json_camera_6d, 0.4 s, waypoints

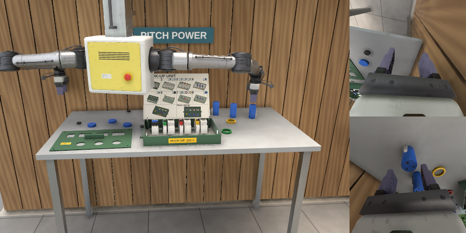R 496 -111 1808, -1 95 33, -30 31 -90, 58. L -725 -160 1848, -1 95 33, -8 -33 94, 58. Base. Camera 614, 0 -94 -33
{"right": {"position": [0.496, -0.111, 1.808], "rotation": [0.953, 0.106, -0.283, -0.302, 0.309, -0.902], "gripper": 0.058}, "left": {"position": [-0.725, -0.160, 1.848], "rotation": [-0.997, 0.018, -0.074, -0.075, -0.325, 0.943], "gripper": 0.058}, "base": [0.000, 0.000, 0.000]}

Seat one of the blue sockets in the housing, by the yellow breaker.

{"right": {"position": [0.496, -0.053, 1.823], "rotation": [0.949, 0.103, -0.298, -0.315, 0.315, -0.895], "gripper": 0.058}, "left": {"position": [-0.725, -0.161, 1.848], "rotation": [-0.997, 0.019, -0.073, -0.075, -0.326, 0.942], "gripper": 0.058}, "base": [0.000, 0.000, 0.000]}
